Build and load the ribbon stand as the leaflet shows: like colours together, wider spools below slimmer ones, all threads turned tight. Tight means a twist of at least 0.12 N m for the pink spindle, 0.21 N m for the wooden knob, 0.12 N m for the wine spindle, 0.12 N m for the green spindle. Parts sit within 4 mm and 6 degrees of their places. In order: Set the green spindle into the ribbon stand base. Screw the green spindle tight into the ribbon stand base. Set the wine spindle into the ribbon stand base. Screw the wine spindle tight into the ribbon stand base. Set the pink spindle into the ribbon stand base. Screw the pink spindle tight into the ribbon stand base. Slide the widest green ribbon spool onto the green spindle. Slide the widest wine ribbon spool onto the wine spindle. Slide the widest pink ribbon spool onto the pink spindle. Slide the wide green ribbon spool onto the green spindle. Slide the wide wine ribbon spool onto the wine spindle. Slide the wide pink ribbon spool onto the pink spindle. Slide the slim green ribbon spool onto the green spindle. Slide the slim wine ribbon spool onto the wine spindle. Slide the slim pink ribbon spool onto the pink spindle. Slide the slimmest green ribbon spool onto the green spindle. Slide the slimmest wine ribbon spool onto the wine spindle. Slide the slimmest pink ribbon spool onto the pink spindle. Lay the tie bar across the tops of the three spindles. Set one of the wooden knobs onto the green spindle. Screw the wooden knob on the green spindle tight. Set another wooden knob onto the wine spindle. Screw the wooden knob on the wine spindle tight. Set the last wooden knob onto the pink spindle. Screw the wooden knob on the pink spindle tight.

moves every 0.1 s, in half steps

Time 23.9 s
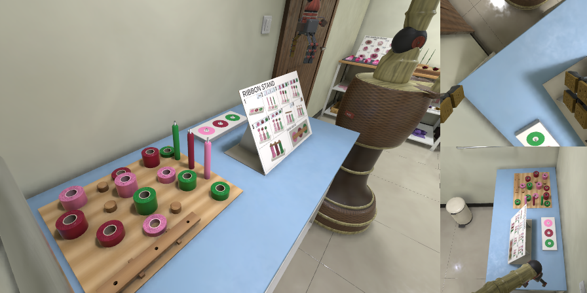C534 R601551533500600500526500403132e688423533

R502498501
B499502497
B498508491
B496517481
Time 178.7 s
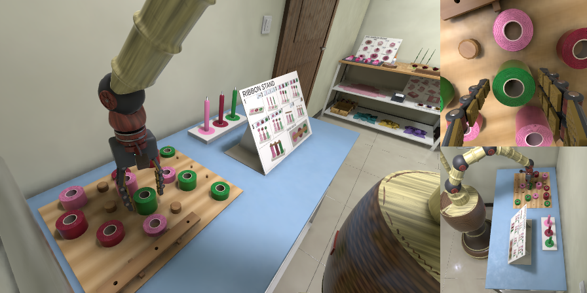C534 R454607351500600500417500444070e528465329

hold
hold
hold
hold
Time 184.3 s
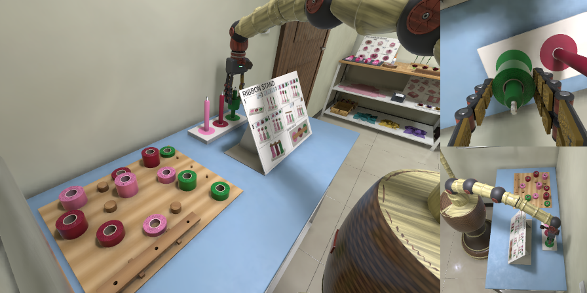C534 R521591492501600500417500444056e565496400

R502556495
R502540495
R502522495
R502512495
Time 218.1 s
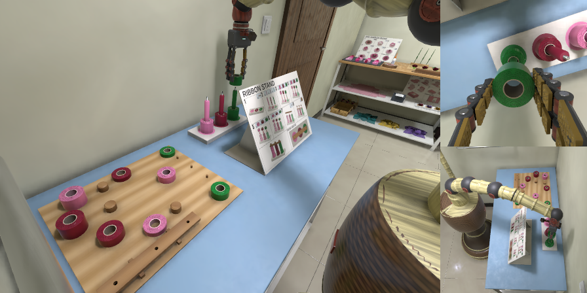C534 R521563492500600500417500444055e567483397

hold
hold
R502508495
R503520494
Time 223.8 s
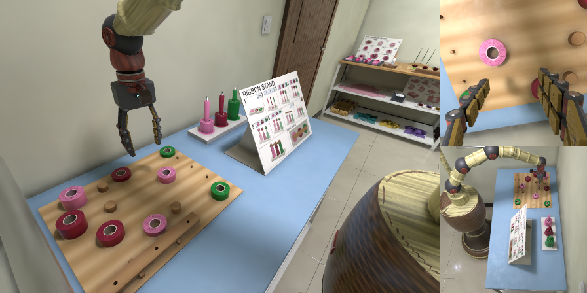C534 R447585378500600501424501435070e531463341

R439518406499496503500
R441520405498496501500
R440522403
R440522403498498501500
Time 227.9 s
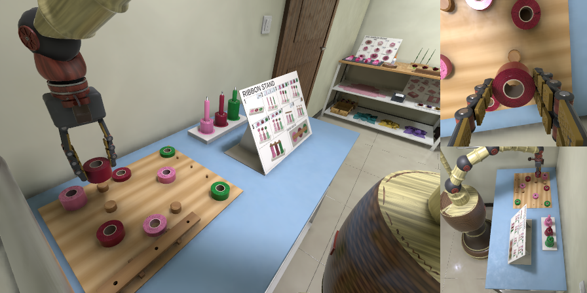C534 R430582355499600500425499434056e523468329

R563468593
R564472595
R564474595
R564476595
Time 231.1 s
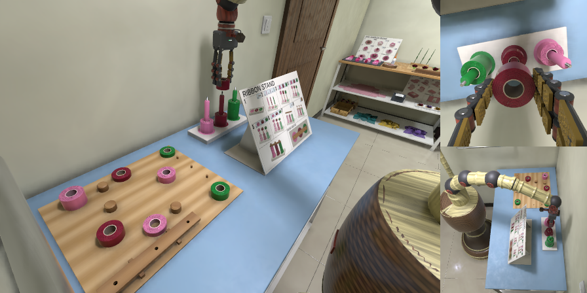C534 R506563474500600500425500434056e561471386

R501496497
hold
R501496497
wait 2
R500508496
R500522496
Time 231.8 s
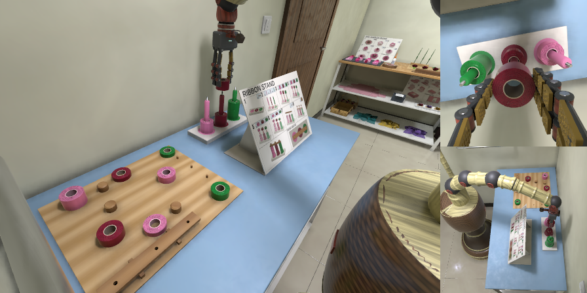C534 R506564474500600500425500434056e561472386

R500534496
R501538497
R502546495
R502556495
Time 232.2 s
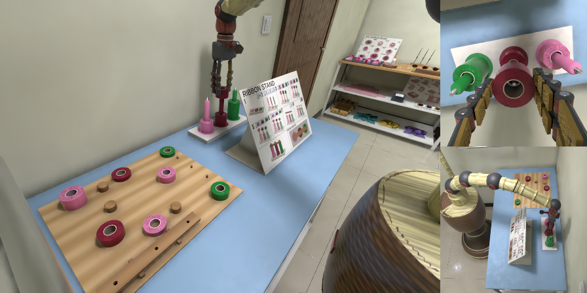C534 R506574474500600500425500434056e560475387

R502568495
R501574497
R501568497
R503554496
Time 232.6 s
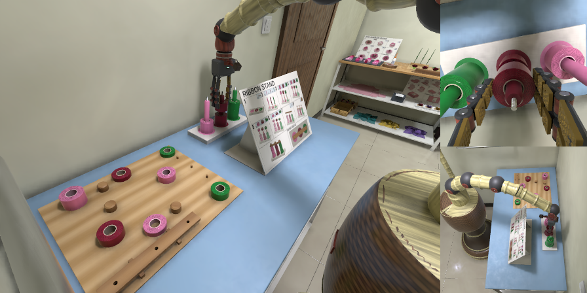C534 R506589474500600500425500434056e558482389

R503532496
R502518495
hold
hold
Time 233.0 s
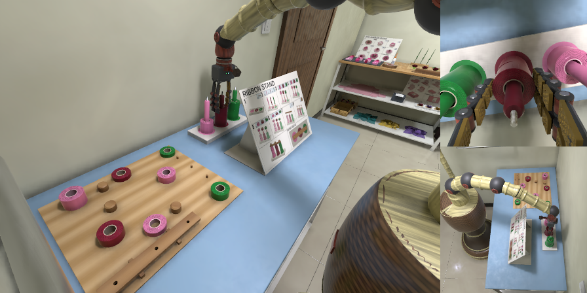C534 R506593474500600500425500434056e558485390

R501498497
hold
R501498497500500500514
hold
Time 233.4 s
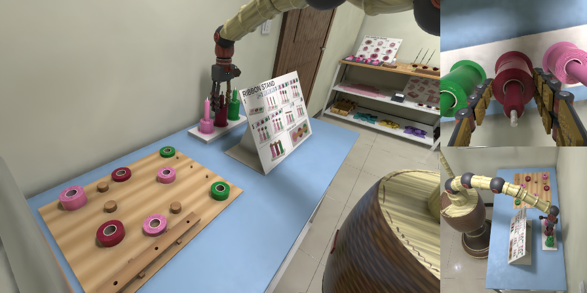C534 R506593474500600500425500434056e558485390

hold
hold
hold
hold
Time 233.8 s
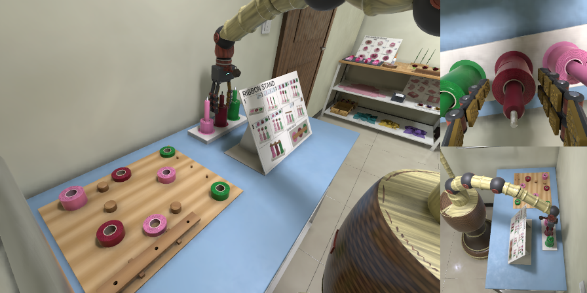C534 R506593474500600500425500434070e558485390

hold
hold
hold
R501476497
R501452497
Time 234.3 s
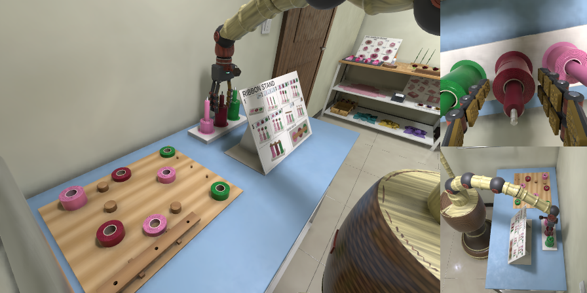C534 R506591474500600500425500434070e558485390

R501418497
R501400493
R489394483
R475410466
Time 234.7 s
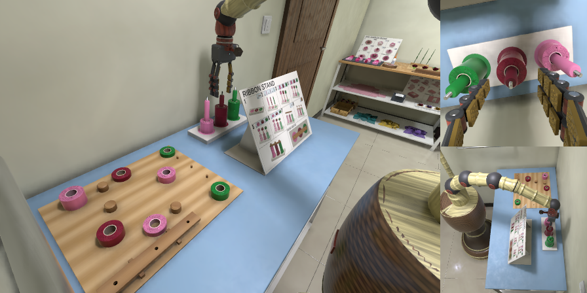C534 R504572472500600500425500434070e559475387

R455436443
R440458423
R431480412
R428492410
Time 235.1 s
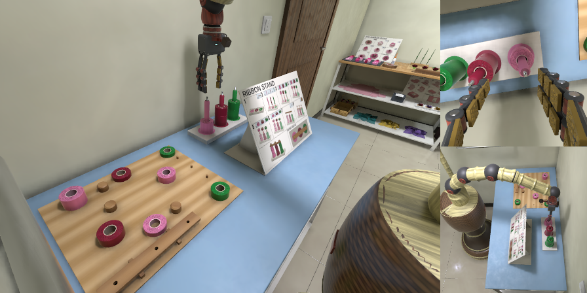C534 R492565457500600501425501434070e555467378

R430504410
R429508411
R430516410
R430516410
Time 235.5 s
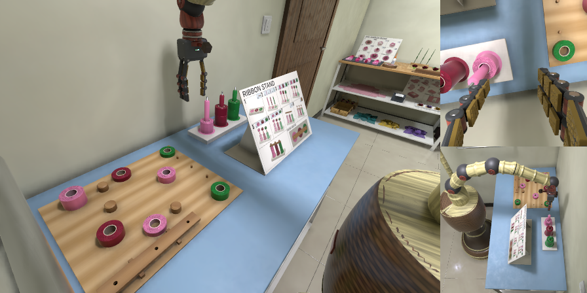C534 R477568439501600500425501434070e548464369

R430518410
R430516410
R430518410
R431520412
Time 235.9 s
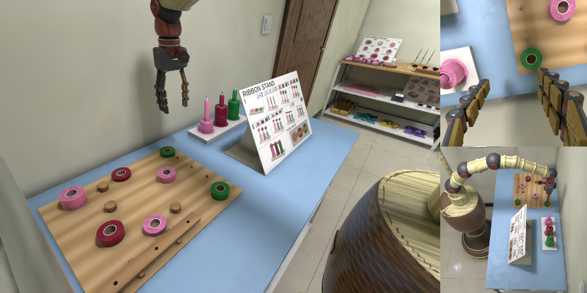C534 R462572421501600500425501434070e540465361

R431520412
R431518412
R431516412499502503500
R432516414
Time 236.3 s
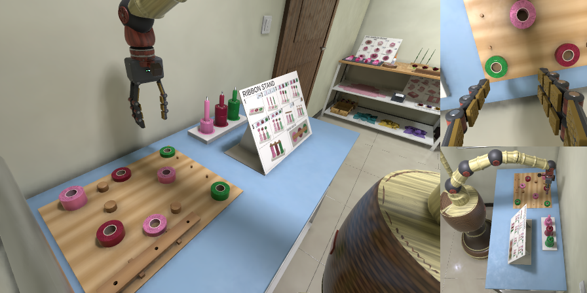C534 R447577404500600500424500434070e532468353

R432518414
R431518415
R431518415
R432518414
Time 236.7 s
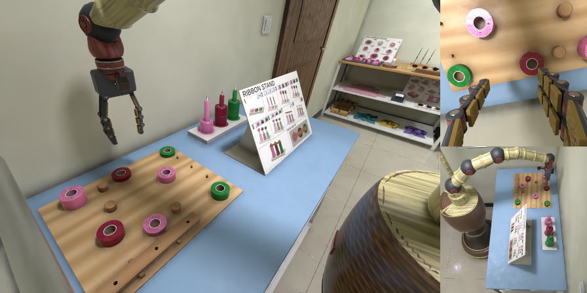C534 R432581386500600500424500435070e524474345

R432518414
R432518414
R432518414
R432520414
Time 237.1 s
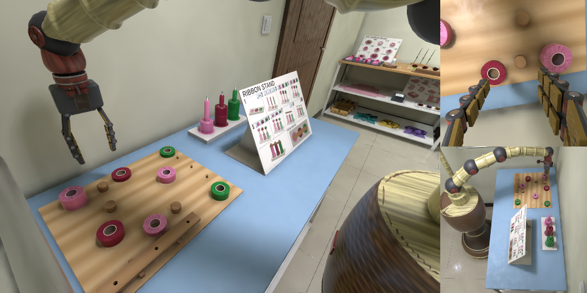C534 R417586368500600500424500435070e515484337

R437524418
R443530424
R455536443
R471538459
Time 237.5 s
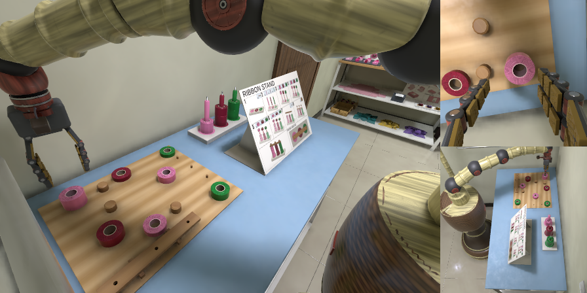C534 R405593354500600500424501435070e507499330

R488530479
R498520492
hold
R506500499500502500500
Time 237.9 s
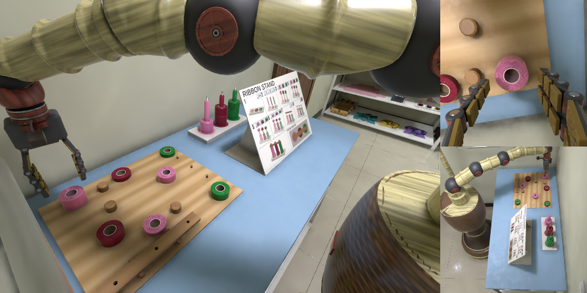C534 R404597352500600500424500435070e505506328

hold
R506498499500500500500
hold
R507508501
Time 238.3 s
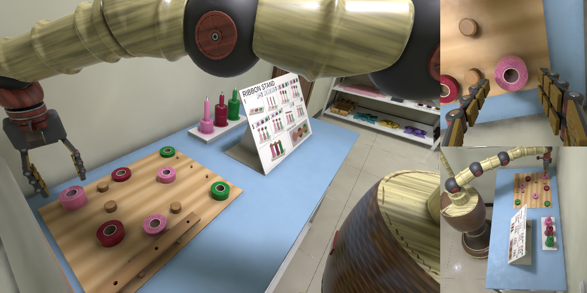C534 R404597352500600500424500435070e505506328

R510520501
R512540500500502500500
R512546500500504500500
R509542500e494558501
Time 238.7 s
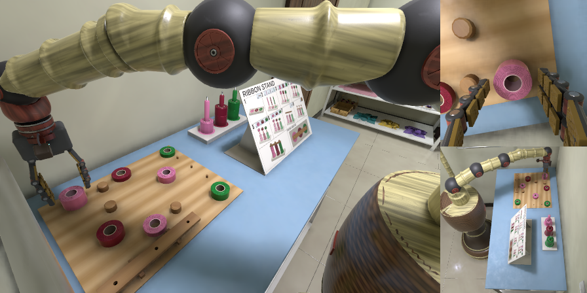C534 R404606353501600500423501436070e504511329

R507528501501500502478
R507512501
R509504500
hold
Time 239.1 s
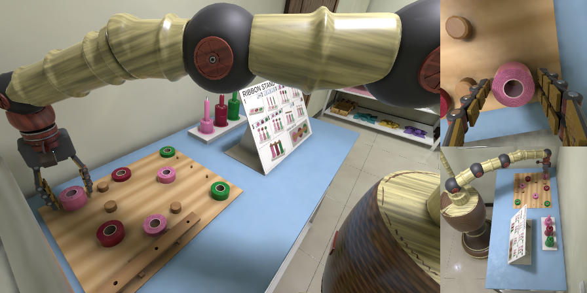C534 R405610353500600500423500436066e504512329

R506498499
hold
hold
hold
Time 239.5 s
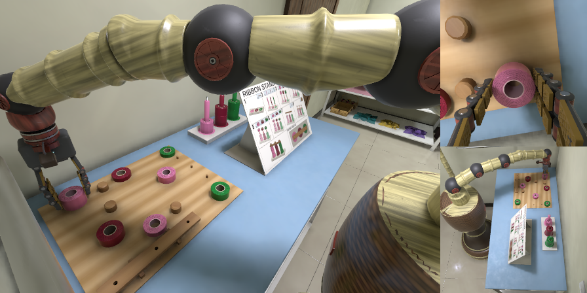C534 R404610353500600500423501436056e504513329

hold
R506476499
R508454502
R518422515
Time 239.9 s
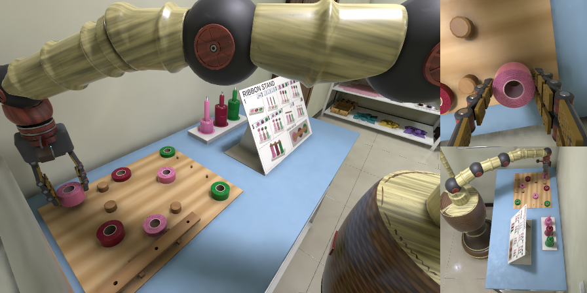C534 R405605353500600501423500436056e504509329

R533410532
R548408551
R560422563
R565440574
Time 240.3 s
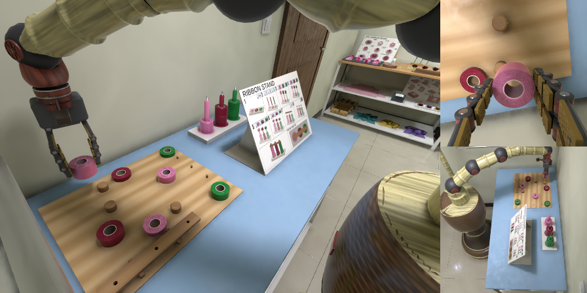C534 R414588364499600500423500436056e511490333

R568450579
R573458583
R573462583
R574466585
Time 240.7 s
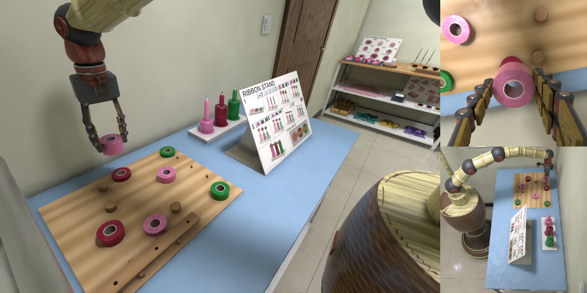C534 R428581381500600500423500436056e520477341

R574468585
R574470585
R574472585
R574472585
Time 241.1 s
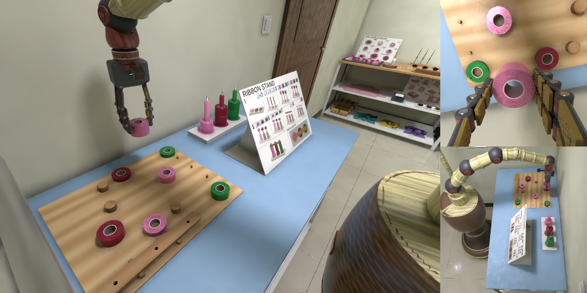C534 R443575398500600500423500436056e528469348

R574470585
R574472585
R574472585
R574472585
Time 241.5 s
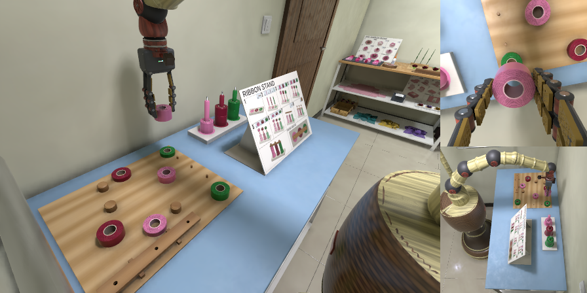C534 R458571415500600500423500436056e537464356

R572470586
R574472585
R574472585
R574472585500502500500
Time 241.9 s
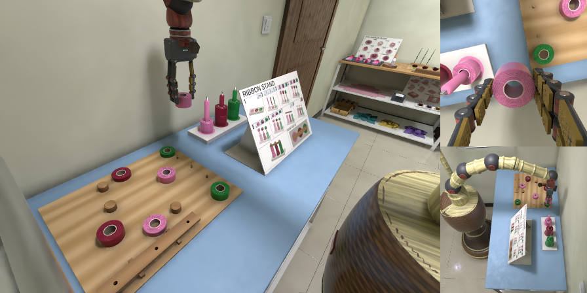C534 R472565433500600500423500436056e545462364

R571470584
R569472581
R565476576
R558486564
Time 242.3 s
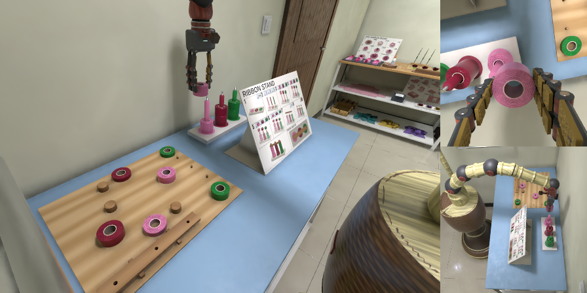C534 R486561450500600500423499436056e552462372

R546494550
R527504529
R513510511
R503508501
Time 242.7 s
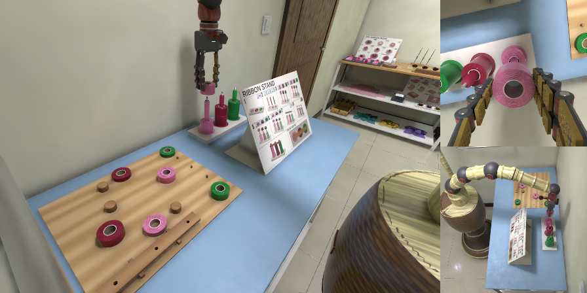C534 R491563456500600500423500437056e554464376

hold
hold
R503494496
hold
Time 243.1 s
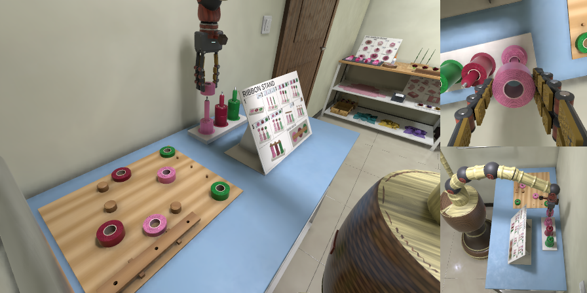C534 R491563456500600500423500437056e554465376

hold
R500508496
R500522496
R502534495
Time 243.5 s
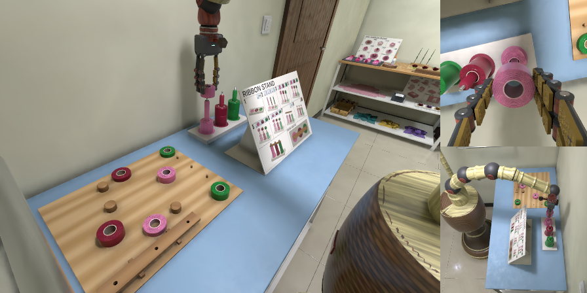C534 R491566456500600500423500437056e554466376

R501538497
R501546497
R502556495
R502568495
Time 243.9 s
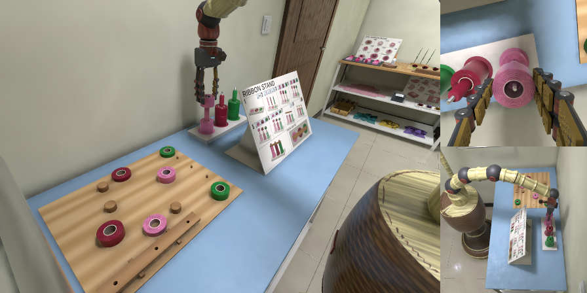C534 R491577455500600500423500437056e553470378

R503574496
R501568497
R501554497
R501532497
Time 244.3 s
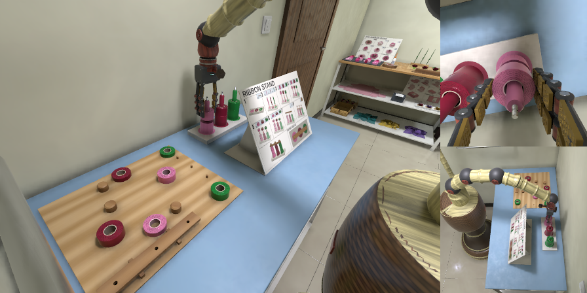C534 R491591456500600500423500437056e551477380

R503518496
R503504496
hold
hold
R501496497500500500514
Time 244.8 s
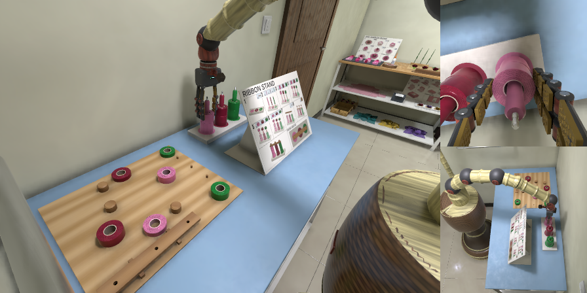C534 R491593456500600500423500437056e551478381

hold
hold
hold
hold
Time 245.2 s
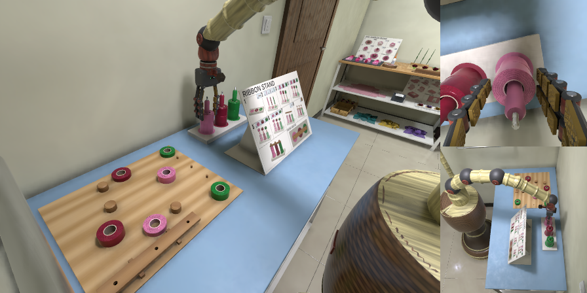C534 R491593456500600500423500437070e550478381

hold
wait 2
R502476495
R501456490
R506434469
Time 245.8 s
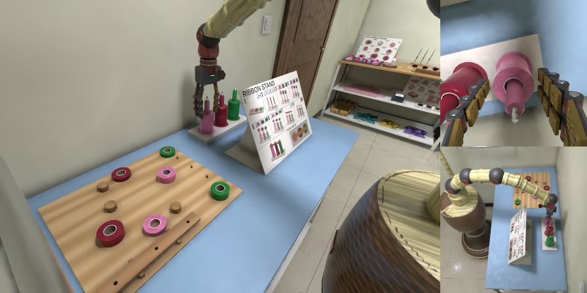C534 R491589455500600500423500437070e551475380

R511432441
R515442412500498500500
R519464394
R521486384
